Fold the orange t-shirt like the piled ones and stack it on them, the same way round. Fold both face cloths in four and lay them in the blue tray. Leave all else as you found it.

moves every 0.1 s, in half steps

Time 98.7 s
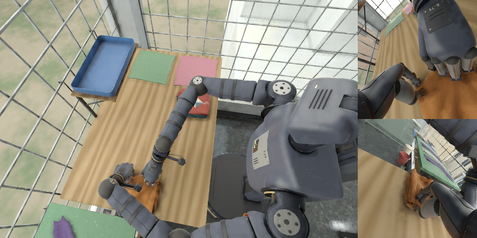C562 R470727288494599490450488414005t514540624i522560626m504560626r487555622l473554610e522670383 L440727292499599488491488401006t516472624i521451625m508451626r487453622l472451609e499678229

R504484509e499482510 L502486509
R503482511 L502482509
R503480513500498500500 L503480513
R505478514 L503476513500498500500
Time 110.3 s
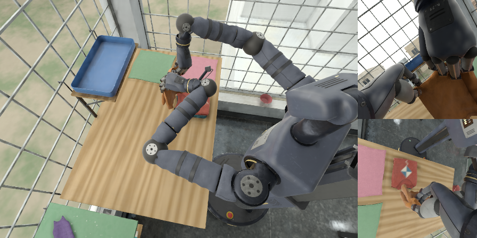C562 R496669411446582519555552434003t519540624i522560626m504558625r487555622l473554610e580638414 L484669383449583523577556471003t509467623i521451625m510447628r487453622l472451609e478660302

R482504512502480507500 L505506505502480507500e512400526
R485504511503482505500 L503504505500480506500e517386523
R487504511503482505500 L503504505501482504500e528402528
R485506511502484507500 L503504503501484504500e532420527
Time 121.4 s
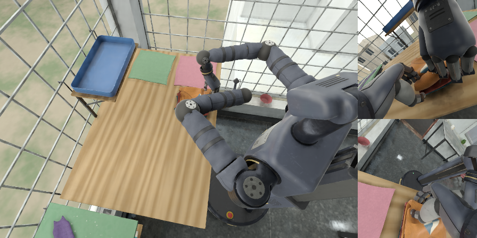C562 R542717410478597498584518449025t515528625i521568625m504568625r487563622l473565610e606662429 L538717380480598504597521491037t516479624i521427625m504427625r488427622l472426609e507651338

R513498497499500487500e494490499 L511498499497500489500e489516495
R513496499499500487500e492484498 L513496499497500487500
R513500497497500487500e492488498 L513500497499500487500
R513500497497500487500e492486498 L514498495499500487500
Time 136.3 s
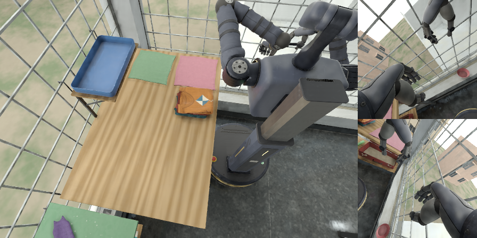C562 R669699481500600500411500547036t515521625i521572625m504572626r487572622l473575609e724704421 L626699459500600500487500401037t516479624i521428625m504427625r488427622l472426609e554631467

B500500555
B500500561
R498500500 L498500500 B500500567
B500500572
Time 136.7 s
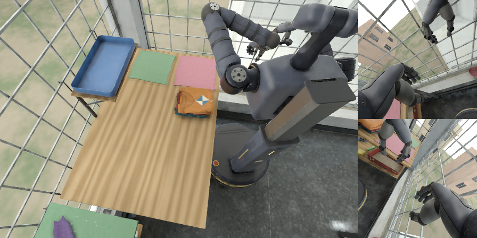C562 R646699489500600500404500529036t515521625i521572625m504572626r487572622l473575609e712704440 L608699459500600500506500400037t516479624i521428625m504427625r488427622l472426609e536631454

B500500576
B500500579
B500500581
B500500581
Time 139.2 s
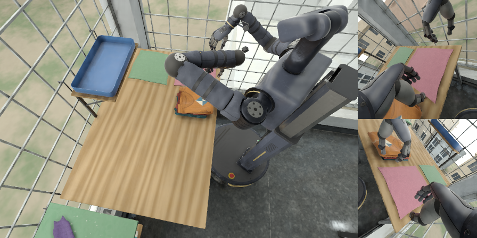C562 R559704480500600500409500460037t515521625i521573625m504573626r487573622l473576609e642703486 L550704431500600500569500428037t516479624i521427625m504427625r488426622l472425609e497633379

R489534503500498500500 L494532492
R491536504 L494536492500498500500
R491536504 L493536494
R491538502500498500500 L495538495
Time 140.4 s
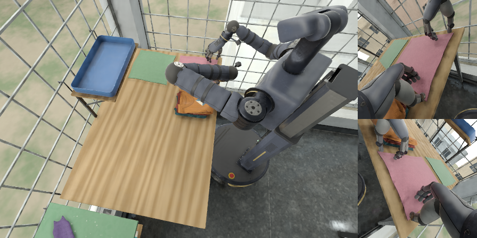C562 R555727481500600500409500458037t515521625i521573625m504573626r487573622l473576609e646710479 L548727430500600500570500429038t516479624i521427625m504427625r488426622l472425609e496648383

R500516500 L500514498500498500500
R500510500 L500510500
R500506500 L500508500
R500506500m500501500
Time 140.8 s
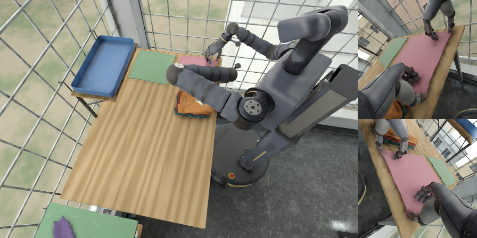C562 R555729481500600500409500458037t515520625i521573625m504573625r487573622l473576609e647711479 L548729429500600500571500429037t515479624i521427625m504427625r488426622l472425609e496650383

L500504500
Li500499500
Lt499500500
Rt501500500i500501500
hold
Rt501505500i500496500m500497500r500495499l500495500 Lt500496500i500503500m500504500r500504500l500504500
R496506499t500505500m500495500r500494499l500494500 L497504503t500495500i500504500r500505500l500505500
R493506496t500505500i500495500r500494500 L495506505i500505500m500505500r500505500e497512495
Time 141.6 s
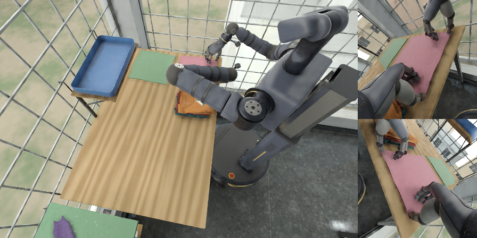C562 R555729481500600500409500458032t515523625i521570625m504570625r487569621l473571609e647711478 L547729430500600500571500429032t515477624i521430625m504430625r488430622l472428609e496651383

R493506496t500505500i500495500m500495500r500495500l500495500 L492506506t500495500i500505500m500505500r500505500l500505500e494522490
R491506496t500505500i500495500m500496500r500496500l500495500 L492506506i500504500m500504500r500505500l500505500e492522490
R491506496t500505500i500495500m500496500r500495500l500495500 L492506506t500495500i500504500m500504500r500505500l500505500e498514493
R491506496t500505500i500495500m500496501r500495500l500496500 L492506506t500495500i500504500m500504500r500505500l500505500e497506495
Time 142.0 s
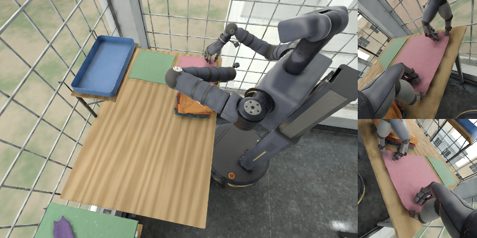C562 R553729480500600500409500458021t515527625i521563625m504564625r487563622l472566609e645711478 L546729431500600500571500429023t515474625i521436625m504436625r488436622l472434609e495654381

R491506496t500506500i500496500m500496501r500495500l500496500 L492506508t500495500i500504501m500504501r500505500l500506500
R491506496i500496500m500496500r500495500l500496500 L492506508t500494500i500503501m500503501r500505500l500506500
R491506496t500506499i500496500m500495500r500495500l500496500 L490506508t501494500i500504501m500504501r500505500l500506500
R489506495t501506499i500496500m500496500r500495500l500496500 L490506508t501494500i500505500m500504501r500505500l500506500
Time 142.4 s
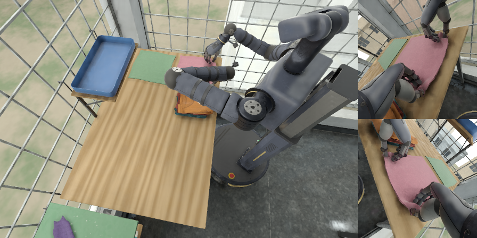C562 R552729479500600500409500458010t514532624i521557625m504557625r487557622l472561609e644712478 L545729432500600500571500429012t514469625i521443625m504442625r488442622l472441609e495653380

Rt501506500i500496501m500496501r500495500l500496500 Lt501493499i500505500m500504500r500505500l501506500
Ri500497500m500496500r500495500l500496500 Lt500493499i500505500m500504500r500505500l501506500
Rt500505500i500496500m500496500r500495500l500496500 Lt500493499i500505500m500505500r500505500l500506500
R500506502t500507499i500495499m500495500r500494500l500496500 Li500506499r500505500l500505500
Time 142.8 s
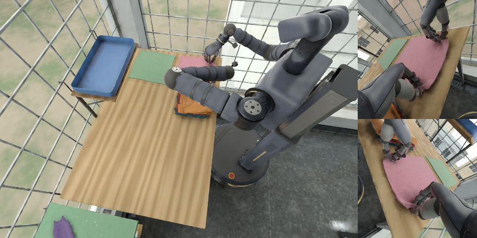C562 R551729479500600500409500458004t515535625i521554626m504553625r487551622l472556609e643712478 L544729433500600500571500429002t515465625i521448626m504447625r488448622l472449610e494653380

Rt500503499l500496500 Lt500494500i500506499m500505500r500506500
Ri500494499m500495500l500496500 Lt500498500m500505500
Rt500505498i500497499m500498499l500495500 Li500502499m500506499
Rt501518495i500493497m500496498 Lt501488497i499506498m500503499
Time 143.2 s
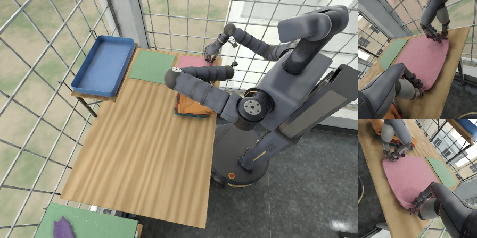C562 R551729479500600500409500458002t515534625i521551626m504551626r487547622l472551609e643712478 L544729433500600501571500429000t515466626i521451625m504450626r488453622l472451610e494653380

Rt503531488i499487494m501493496 Lt502475491i499512495m500505496
Rt505539482i498483491m501490495 Lt504464484i498518492m501508495
Rt505539481i498483491 Lt505462481i497520490m501510494
Ri497482491
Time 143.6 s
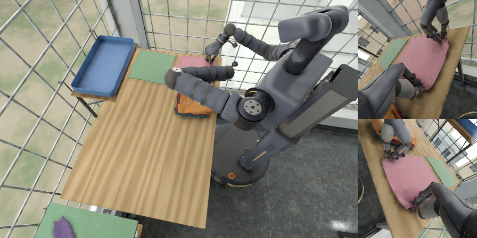C562 R551729479500600500409500458000t515537625i522552626m504551626r487547622l472549609e643712478 L544729433500600500571500429000t514462625i522451625m505449625r488453622l472451610e494653380

Rt504537482i497481491
Lt505464482
R500502500 L498502501t505463482
R498498501m501489494 L496498501i496520490
R496492501 L496492501m500511495
R496488501500502500500 L496486501
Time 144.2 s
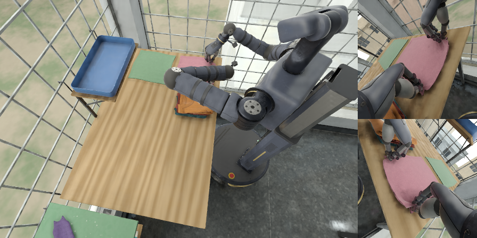C562 R551728479500600500409500458000t515538625i522553626m505552626r487547622l472549609e642711479 L544728433500600500571500429000t515458624i521455624m504447626r488453622l472451610e494653380

R496484501 L496484501500498500500m501513494
R494482500500504498500 L494484500498496500500m503514493
R492480500500504498500 L492482500498496500500
R489482501502504499500 L489480501499494498500
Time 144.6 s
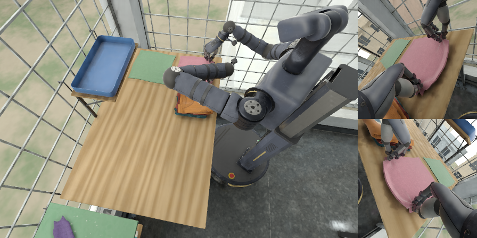C562 R549725480501600500408501460000t515538625i522553626m505552626r487547622l472549609e640710480 L543725433501600499572499431000t513453623i522454624m502446628r488453622l472451610e494651379

R487482501503506497500 L489480501499494498500
R487480503501508496500 L487480503499494498500
R485480502500508498500 L485480502499492498500
R483480502500510498500 L483480504499490498500e496480491
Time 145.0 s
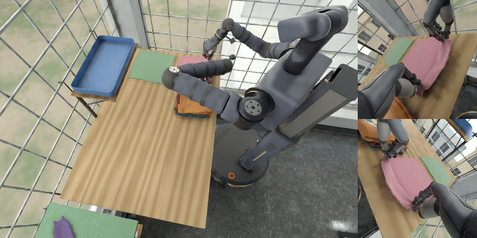C562 R546720480503600501406503465000t515538625i522553626m505552626r487547622l472549609e636708481 L540720434503600498576497435000t513453623i522454624m502446628r488453622l472451610e492648376

R479480503501514494500 L479480503497488497500
R476478504502516492500 L476480504495484495500
R470480505502520492500 L470480505496480493500
R466480506502524490500 L466478506496476493500
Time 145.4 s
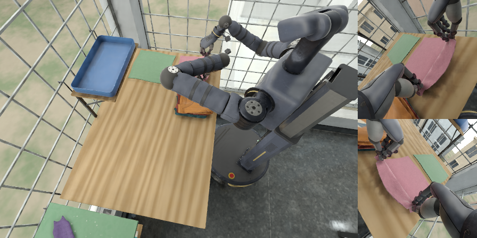C562 R541716481508600501403508477000t515538625i522553626m505552626r487547622l472549609e628706482 L535716435507600496583492444000t513453623i522454624m502446628r488453622l472451610e491645373

R464480505502526490500 L464480505494472490500
R463482507502528490500 L464484505494472490500
R461488507503528488500 L462490505494474490500
R461492507501526488500 L461492507495474488500
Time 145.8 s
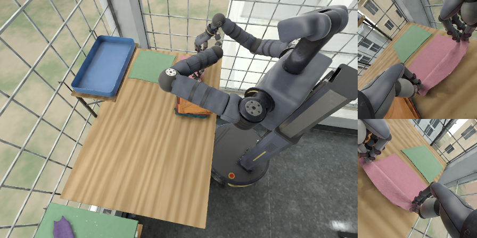C562 R534712482516599500401516497000t515538625i522552626m505552626r487547622l472549609e617701482 L527712436515599494591484463000t512453623i522454624m502446628r488453622l472451610e490644370

R463498507501524490500 L462498505497474489500
R463502507501524490500 L462504505496476491500
R463508507499524487500 L462508505497476489500
R461510509499524489500 L462510505499476489500
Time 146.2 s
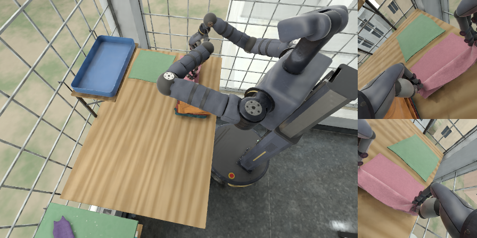C562 R526713484525597496404525515000t514538625i522552626m505552626r487547622l472549609e607697480 L519713437525597495595475481000t512453623i522454624m502446628r488453622l472451610e488647367

R461514507499524489500 L462514505499476489500e495508488
R466514506499522489500 L466514506499478489500t507472485
R469514507498520491500e469472498 L468514504501480490500
R471514507498518493500e478466507 L472514503500482492500
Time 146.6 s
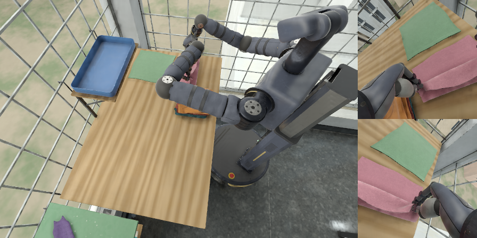C562 R518716485531594490411533530000t514538625i522552626m505552626r487547622l472549609e598692478 L511716438533594499594467497000t512451622i522455624m502446628r488453622l472451610e487649365

R476516506498514493500e479472503 L475514502500486492500
R481516503497512495500e480480499 L479516503501488494500
R483514504497512495500 L481516501501488496500
R484514504499510496500 L485516502499490496500
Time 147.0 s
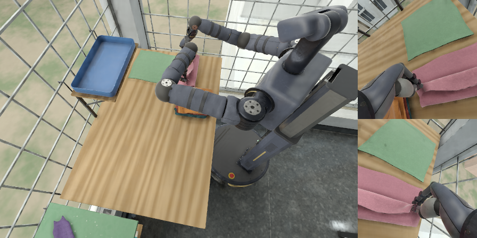C562 R513719486535592484416538538000t514538625i522552626m505552626r487547622l472549609e594687478 L506719439537593503592462507000t512451622i522455624m502446628r488453622l472451610e486652363

R485516502499510498500 L487516501499492496500
R487516503499508498500 L487516501501492496500
R489514501499506498500 L487514501501492496500
R491514502500506498500 L489514501501494496500
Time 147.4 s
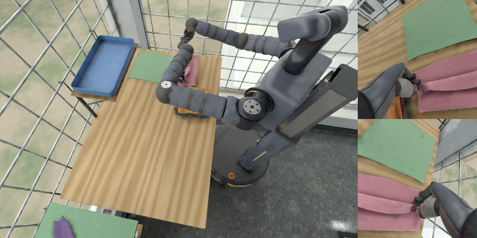C562 R511722487536591481419541543000t514538625i522552626m505552626r487547622l472549609e590686476 L504722439540591505591459512000t512451622i522455624m503446628r488453622l472451610e486654363

R493514502500506498500 L494514500500496498500
R494512500 L496512501500496498500
R496512501498502500500 L496510501
R498510501498502500500 L496508499500498500500
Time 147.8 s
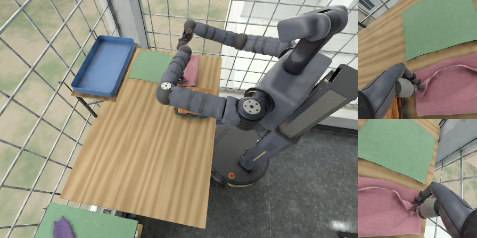C562 R509725487536591479421542545000t514538625i522552626m505552626r487547622l472549609e589686474 L502725439542591507589458515000t512451622i522455624m503446628r488453622l472451610e486656362

L498506500500498500500
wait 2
R500500500
Lt507475486i497515492
Rt504525489i498489495m500495497r500505500l499505501 L500498498500502502500t506485492i498507496m502509494r499495500l499495500
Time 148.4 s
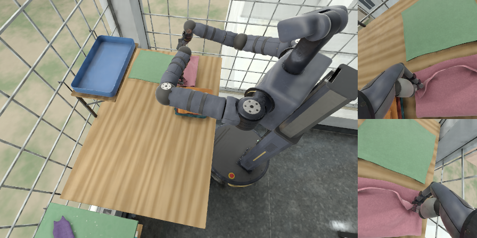C562 R509726487536591479421542545000t514538625i522552626m505552626r487547622l472549609e589686474 L502726439542591507589458515000t512451622i521455624m503446628r488453622l472451610e486656362

Rt502505497i499506500m499506499r500510500l499512501 L502498499499506504500t504506500i500492501m501496497r499488500l499489501
Rt501490499i500513500m499514500r500522502l500518501 L502496499501508504500t503519502i500484501m501487499r499481500l500483500
R498498501t502487500i500515499m500512499r500516501l500514500 L502496499500510506500t504524503i501482502m501486499l500487500
Rt501484501i500513499m500511500r500510499l501507499 L502496499499512506500i500486501m501490499r501490500l501494499
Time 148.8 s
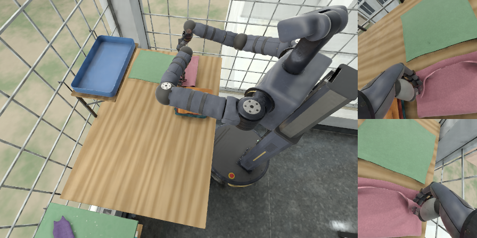C562 R509726487536591479421542545016t515532624i521563626m504564625r487565623l472565610e588686474 L502725439539592505591461510011t514465623i521442625m504435626r487436622l472436610e486656362

Rt500493501i500506500m500504500l501505499 L505496497499512506500t501509501i500491501m500497499l501494499
R500500502i500501500 L505494497500512508500
Rt500501500i500498500 L505494497500514508500l500496500
L505496497500514508500e500488502
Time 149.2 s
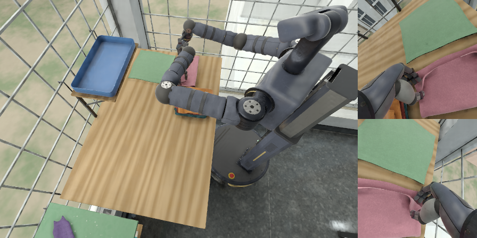C562 R508726487536591479421542545028t515525625i521568625m504568625r487567621l473570609e588686474 L503724438534594501594466502026t515474624i521433626m504432625r488433622l473430609e486654363

R498498501t500501500 L504496499500514508500
L504496499500512506500
L503496497501510504500
L503496497501508504500
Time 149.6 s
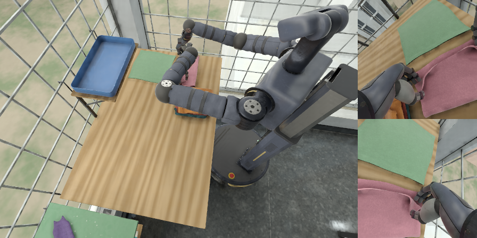C562 R508725488536591479421542545026t515526625i521567625m504568625r487567621l473570609e588685474 L504724438529596498595471493026t515474624i521433626m504432625r488432622l472430609e486653362

L502498499501506504500
L502498500500504502500
R500500502
hold
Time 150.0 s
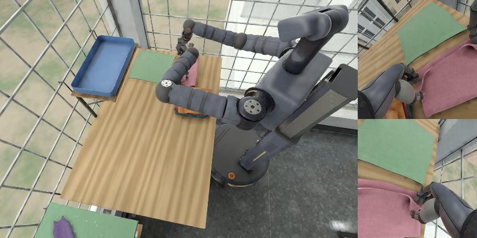C562 R508725488536591479421542545026t515526625i521567625m504568625r487567621l473570609e588685474 L504723438528596497596472490026t515474624i521433626m504432625r488432622l472430609e486652363

hold
hold
hold
R507496496505490505500 L506500501502510509500
R513492491507478512500 L510500502502520515500
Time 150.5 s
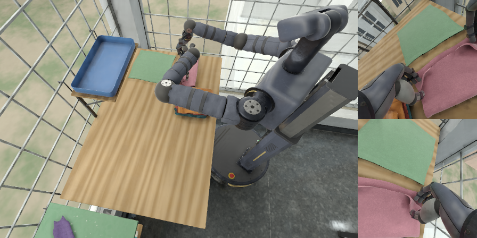C562 R509725487535592483418539542026t515526625i521567625m504568625r487567621l473570609e589686474 L504723438524597497596476485026t515474624i521433626m504432625r488432622l472430609e486652363

R518492488506474516500 L514500503502522517500
R517492490506476516500 L514500503504520517500
R513494491506476516500 L510500502504520516500
R511496490504476517500 L508500502505520514500
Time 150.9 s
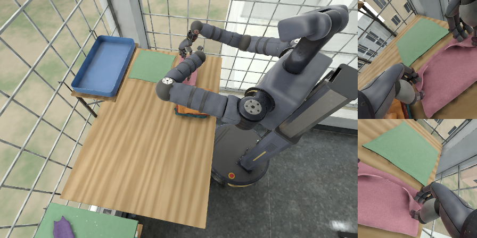C562 R511724485525597493407526527026t515526625i521567625m504568625r487567621l473570609e598692478 L506723438511599496594488469026t515474624i521433626m504432625r488432622l472430609e487651364

R510498492504478517500 L508502502505518514500e501490502
R512498493504480517500 L508502502505516514500
R510498494502480517500 L506500501505514514500
R507498496502480517500 L504500501507514512500
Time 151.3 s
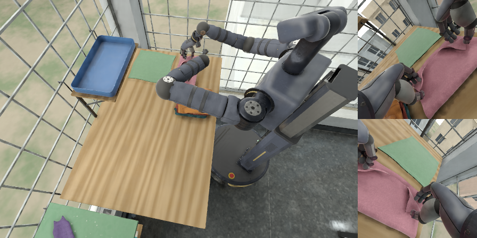C562 R513723484513599499402513512026t515526625i521567625m504568625r487567621l473570609e605697480 L507724439500600500591499458026t515474624i521433626m504432625r488432622l472430609e487650365

R506500493502480517500 L502504499507512512500
R505502495501482519500 L500506498505510512500
R505508497499482520500 L502508499506510510500
R507514498498480522500 L502508500506510510500
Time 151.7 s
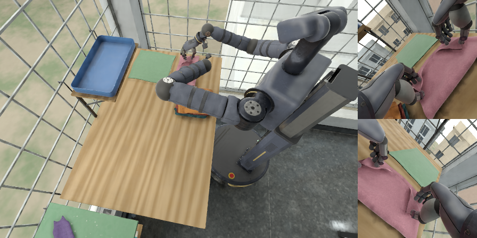C562 R514725483498600500400498497026t515526625i521567625m504568625r487567621l473570609e613701481 L507725439492600505587509451026t515474624i521433626m504432625r488432622l472430609e487650364

R504512499499482520500 L500510500506508510500
R502512499499486518500 L498510500506506510500
R502508499498492514500 L496506499504504507500
R500506500498496508500 L496502499
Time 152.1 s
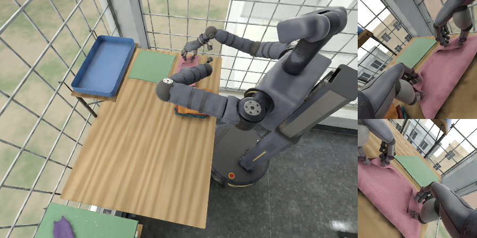C562 R514726483486599499402486488026t515526625i521567625m504568625r487567621l473570609e619706480 L507727439487599508584516448026t515474624i521433626m504432625r488432622l472430609e487652364

R495502503499500506500 L492500500501500502500
R490502506499502504500 L488500499501498502500
R487502509499502504500 L484500498501498502500
R482500512499502504500 L482500497501498502500
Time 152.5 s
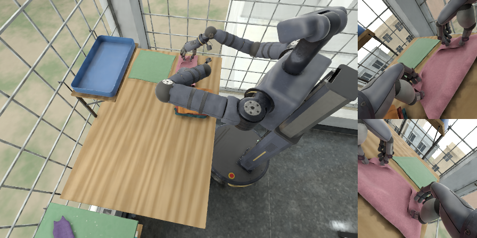C562 R512727484483599498402483489026t515526625i521567625m504568625r487567621l473570609e619706480 L504727439485598509584518448026t515474624i521433626m504432625r488432622l472430609e486652363

R480500513 L480500497501496502500e498496493
R480500515501502502500 L478500496e498492493
R480500513501502502500 L478500498502498500500
R481500512500504502500 L478502496
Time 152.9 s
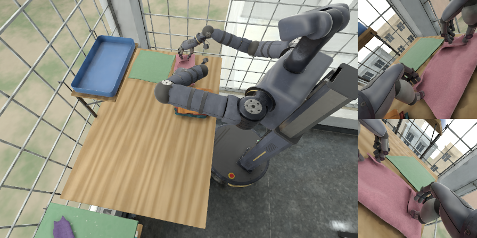C562 R507727487481598498402481491026t515526625i521567625m504568625r487567621l473570609e615703479 L499727438484598510585519450026t515474624i521433626m504432625r488432622l472430609e486651361

R480500513 L478502496
R480500515 L478498496
R478500515500502500500 L478498496
R476500514500504500500t500501499 L476500498
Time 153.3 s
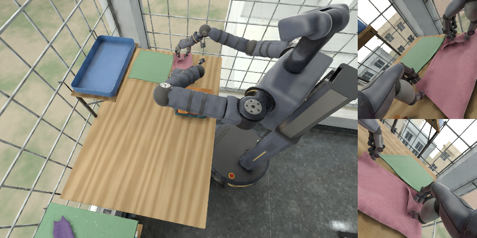C562 R502727491481598498402481493026t515526625i521567625m504568625r487567621l473570609e611702478 L494727438484598510585519450026t515474624i521433626m504432625r488432622l472430609e485651358

R476500512 L474500497
R478500513502502500500 L474500495
R480500513 L478498496
R485500511500502500500 L484498498
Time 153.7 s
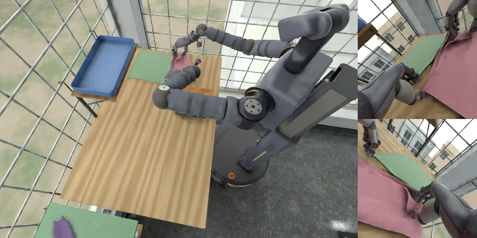C562 R497727493481598499402481494025t515527624i521567625m504568625r487567621l473570609e606699478 L489727437484598510585519450026t515474624i521433626m504432625r488432622l472430609e484651354

R492498508t500501500i500499500m500499500r500495500l500494500 L490498499
R496498507t500506499i500497499m500498499
R499494506i500496499 L498494500498502500500
R501490504m500498499 L500490500499504498500
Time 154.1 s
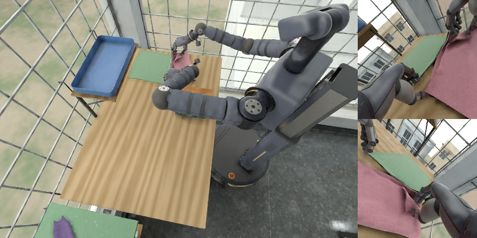C562 R497726495482598499402481495018t515532623i521564624m504566624r487563621l473564609e604698478 L488726437484598509584518449026t515474624i521433626m504432625r488432622l472430609e484650353

R503484503500500498500t500501500i500499500m500499500r500499500l500499500 L502486500499506498500
R504480501501498496500t500499501r500499500l500499500 L502484500497508497500
R504476501501498496500t500498501i500501501r500498500 L500478500497510495500e500478485
R506476501499498496500t500494501i500503501m500502501r500506500l500506500 L500476498498510493500e500474484
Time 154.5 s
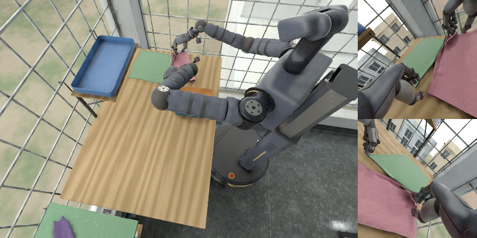C562 R498722495484599499402484494019t515531624i521564625m504565625r487561621l473564609e603696479 L488722437488599509581515444026t515474624i521433626m504432625r488432622l472430609e484647351

R510472501500496494500i500503501 L503474497496512493500
R513468499501496494500 L504470499495514495500
R516468496501496494500 L504468499493516494500
R516468496500496494500 L504470499494514492500
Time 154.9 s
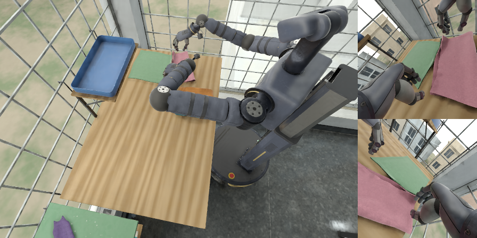C562 R501715495488599499401488491026t515526624i521567626m504567625r487568621l473570609e603693481 L489715437493600505575509435026t515474624i521433626m504432625r488432622l472430609e484642347

R509480498 L504482499497508495500
hold
R500500500
hold
Rt500496500i500504500m500504500r500504500l500504500 L500500500500502500500t500503500i500497500m500497500r500497500l500497500
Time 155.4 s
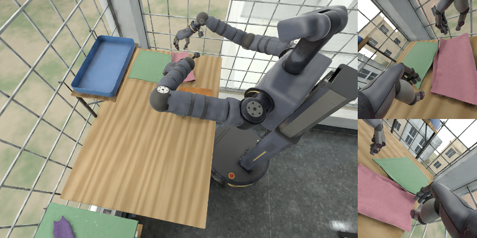C562 R501713495489599499401489490026t515526624i521567626m504567625r487568621l473570609e603692482 L490714437495600505574507433026t515474624i521433626m504432625r488432622l472430609e484641346

R507494498500498498500t500494500i500506500m500506500r500506500l500506500 L505498503500506500500
R513490497 L509500504500510500500t500502500
R519486499500496500500 L515500508498514500500
R523484498500496500500 L516500508498516500500
